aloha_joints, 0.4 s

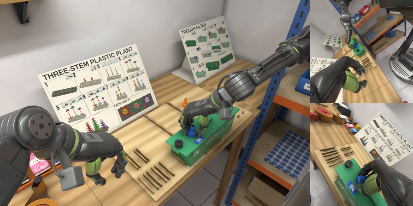R joints 94 55 -112 132 43 -56 69, 404 -138 112, 0 1 -100, 91 42 0, 20, tips 16 30 124, 22 64 126, 4 66 125, -13 59 121, -28 61 109. L joints 86 64 -82 114 116 -67 -45, 388 184 201, -1 0 -100, -1 100 0, 20, tips 15 -30 124, 24 -64 126, 6 -65 126, -10 -40 66, -21 -39 60. Torso joints 463. Base. Camera 110 300 614, 59 -54 -60, -67 -74 0
[1.507, 1.122, -1.439, 1.982, 2.018, -1.167, -0.779, 0.20, 0.015, -0.030, 0.124, 0.024, -0.064, 0.126, 0.006, -0.065, 0.126, -0.010, -0.040, 0.066, -0.021, -0.039, 0.060, 1.648, 0.962, -1.958, 2.309, 0.758, -0.973, 1.202, 0.20, 0.016, 0.030, 0.124, 0.022, 0.064, 0.126, 0.004, 0.066, 0.125, -0.013, 0.059, 0.121, -0.028, 0.061, 0.109, 0.463, 0.000, 0.000, 0.000]

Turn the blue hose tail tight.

[1.510, 1.121, -1.437, 1.982, 2.020, -1.171, -0.776, 0.20, 0.015, -0.029, 0.124, 0.024, -0.063, 0.126, 0.006, -0.065, 0.126, -0.010, -0.040, 0.066, -0.021, -0.039, 0.060, 1.522, 0.645, -1.803, 2.266, 0.814, -1.738, 2.103, 0.05, 0.016, 0.043, 0.120, 0.020, 0.053, 0.122, 0.004, 0.059, 0.123, -0.013, 0.059, 0.121, -0.028, 0.061, 0.109, 0.461, 0.000, 0.000, -0.001]
